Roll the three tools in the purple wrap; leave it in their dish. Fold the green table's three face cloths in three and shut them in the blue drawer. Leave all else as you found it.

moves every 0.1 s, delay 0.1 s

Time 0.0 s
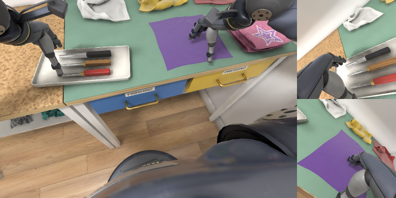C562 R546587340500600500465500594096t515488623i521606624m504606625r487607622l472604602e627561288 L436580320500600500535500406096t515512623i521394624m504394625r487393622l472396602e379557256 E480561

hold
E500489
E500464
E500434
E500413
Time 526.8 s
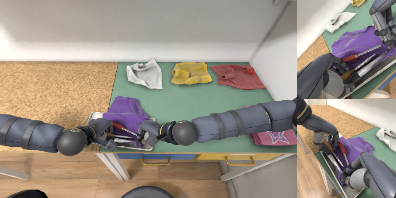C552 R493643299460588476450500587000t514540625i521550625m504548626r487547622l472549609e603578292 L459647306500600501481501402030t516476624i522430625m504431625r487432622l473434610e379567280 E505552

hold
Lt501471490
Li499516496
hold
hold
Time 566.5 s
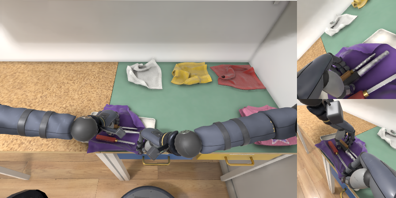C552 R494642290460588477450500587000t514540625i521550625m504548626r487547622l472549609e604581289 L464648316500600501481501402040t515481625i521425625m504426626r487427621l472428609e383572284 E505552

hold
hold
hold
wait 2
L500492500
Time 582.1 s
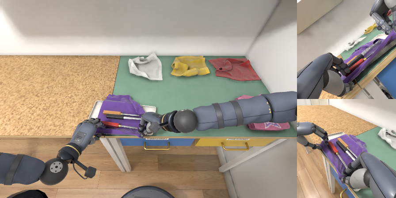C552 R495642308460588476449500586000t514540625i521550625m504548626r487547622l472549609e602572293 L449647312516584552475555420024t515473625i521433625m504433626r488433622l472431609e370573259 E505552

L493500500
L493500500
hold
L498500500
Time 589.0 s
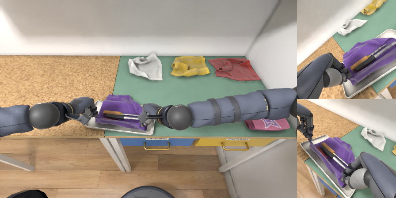C552 R496635317463593491475500597000t514540625i521550625m504548626r487547622l472549609e599572296 L445633323510599505481507402000t512447622i520447626m502452626r488453622l472451609e368559259 E505552

R502496508500506498500 L500497510496498500500
R502497509500507498500 L500497510496498500500
R501497509501507498500 L500498510497498500500
R501496508501506498500 L501498509497499500500
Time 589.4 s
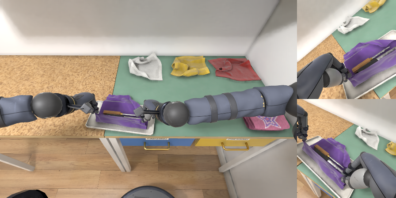C552 R496633320465594495485500599000t514540625i521550625m504548626r487547622l472549609e596571297 L445632327511599500484502401000t512447622i520447626m502452626r488453622l472451609e370559263 E505552

R501497505500504499500
L500499502
hold
hold
hold
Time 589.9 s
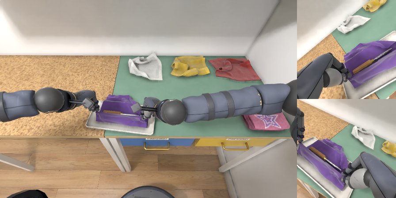C552 R496633322466594496488500599000t514540625i521550625m504548626r487547622l472549609e595571298 L445631329510599498484500401000t512447622i520447626m502452626r488453622l472451609e370559265 E505552

hold
R501500504499500500500 L500501505
R501500509498501499500 L501502510499500500500
R501500512498502499500 L501503512498500500500
R501501511498502499500 L500504511498500500500
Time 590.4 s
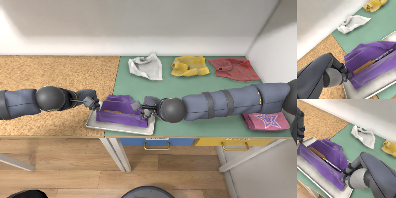C552 R497633324467594495489502599000t514540625i521550625m504548626r487547622l472549609e594570298 L446632331511599497484499401000t512447622i520447626m502452626r488453622l472451609e371559267 E505552

R501501510498501499500 L500504510498500500500
R501501509498501499500 L500504510
R502501509498502499500 L501504510498500500500
R501502509498502499500 L501505509497500500500
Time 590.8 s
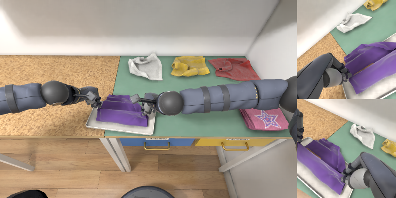C552 R497634329468594492491505599000t514540625i521550626m504548626r487547622l472549609e593569299 L446634336511599495484496401000t512447622i520447626m502452626r488453622l472451609e373559271 E505552

R501504509498501498500 L500506509497500501500
R501505509498501498500 L500507508497500501500
R501506508498501499500 L500507507497500501500
R501507507498501499500 L500508506497500501500
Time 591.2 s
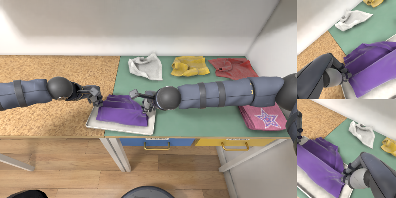C552 R497635332470595490494509599000t514540625i521550626m504548626r487547622l472549609e591569300 L446637339510599490484491402000t512447622i520447626m502452626r488453622l472451609e376560275 E505552

R501508505498502498500 L500508506497500501500
R501508505499502497500 L500508505497501501500e506497510
R500508504499501497500e493499503 L500509505497501502500m503507496e506498510
R500508504498501498500 L500508505497500502500
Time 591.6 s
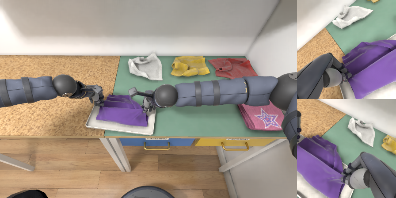C552 R497639335473596488496511599000t514540625i521550626m504548626r487547622l472549609e588569301 L446640342508598485483486402000t511446622i520447626m502452626r488453622l472451609e378559280 E505552

R501508503498501498500 L500508503497500502500
R501508502499501498500 L500508502497500502500
R501507501500501498500 L499507502
R500506501 L499506501500500501500
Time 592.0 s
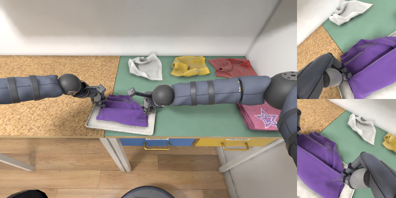C552 R498643336476596486498514599000t514540625i521550626m504548626r487547622l472549609e586570302 L446644343506598480483482403000t512446622i520447626m503451626r488453622l472451609e380561283 E505552

R500506500500500499500 L499505500500500501500
R501505500500500499500 L499504500500500502500
R501503500500500499500 L499503500
Lt505490496i500516494m502507497
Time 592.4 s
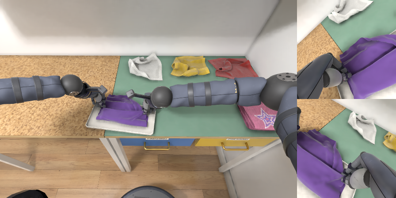C552 R497645336477596486498514599000t514540625i521550626m504548626r487547622l472549609e585571302 L446645343504598480484481403000t512446622i520447626m503451626r488453622l472451609e381561284 E505552

Lt504496499i500512496m502505498
Lt503500500i499510496m501504498
hold
Lt502498499
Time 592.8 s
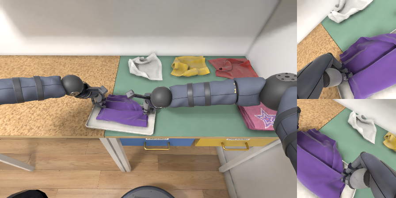C552 R498645336478596486499514599000t514540625i521550626m504548626r487547622l472549609e585571302 L446646343504598480484481403000t513448623i523449626m503452626r488453622l472451609e381561284 E505552

Lt502496499i498509497
Rt503522491i499488495m500494496
R500499501t503514494i500495498m500500498r500505500l499505501 L500499501t502503501i498502499m500498499r499495500l499496501
R501499502t502499498i500507500m500511500r500513500l499510501 L500498502t502515502i499495500m500489501r499488500l500492501
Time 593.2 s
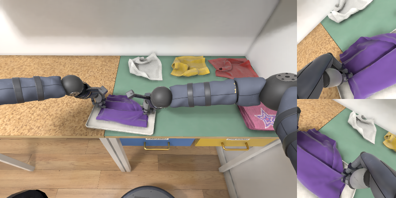C552 R498645336478596486498514599000t514541625i522550626m504548626r487547622l472549609e585571302 L446646343504598480484481403000t514448623i523449626m503452626r488452622l472450609e381561284 E505552

Rt501489500i499507499m500514501r500516500l500515501 Lt502521502i499488500m500485500r500484500l500485500
Rt501486501i499513500m500513500r500511500l500511500 Lt503522502i500487499m501486500l500486500
Ri499511500r500506500 Lt502528503i499489497l501493499
Rt500496500i500506500l501504499 Lt500511501i499493499m501496500l501497499
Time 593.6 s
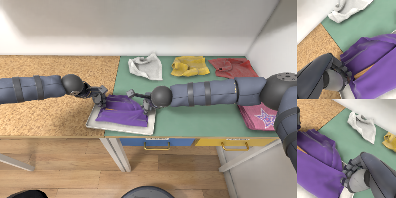C552 R498645337478596486499514599016t515531624i521562626m504563625r487563621l472564610e585571302 L446645344504598480484481403012t515466624i522439625m503438625r487436622l472435610e381561284 E505552

Ri500501500 Lt499502501i499497501
Li500499501
Lt500498500
Li500501500
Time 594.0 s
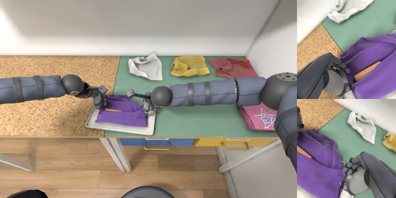C552 R498645337477596486498514599020t515529624i521565626m504564625r487565622l473567609e585571302 L446645344504598480484481403021t515471625i521435625m504436625r487436622l473433609e381561284 E505552

R500499500 L500499500
R502494501501500500500 L499495501501500499500
R503489502502500501500 L497491502502500498500
R503488504 L497490504502500498500
R502489505502500501500 L498491505502500498500
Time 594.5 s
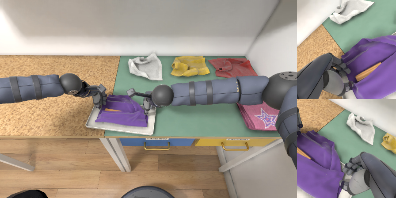C552 R499642338477596488498512599020t515529624i521565626m504564625r487565622l473567609e587569302 L445643345506598482484483403020t515471624i521436625m504436625r487436622l473433609e380560282 E505552

R501491506503499501500 L498492508503501498500
R499494506504498501500 L499493511504503498500
R498495507505497500500 L500494515505504498500
R497495508505497500500 L501495518506504498500
